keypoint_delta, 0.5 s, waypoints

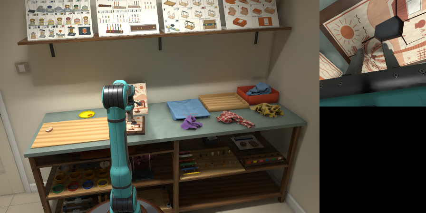R -240 866 1681, 0 100 0, -13 0 -99, 42. Base. Camera 905, -1 42 91, 100 3 0

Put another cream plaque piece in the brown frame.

R500500500502500523497500479 B500500500
